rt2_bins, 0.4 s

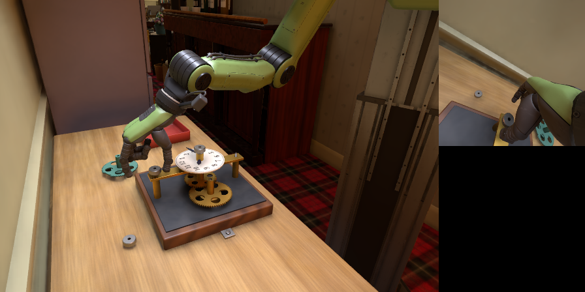R 549 -340 108, 0 0 -100, 84 -53 0, 41, tips 15 8 124, 15 85 126, 6 43 74, -10 40 66. Base. Camera 848 127 430, -67 -59 -44, -67 75 1

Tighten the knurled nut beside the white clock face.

0 143 128 129 128 129 132 169 128 128 128 128 128 128 128 128 128 128 128 128 128 128 128
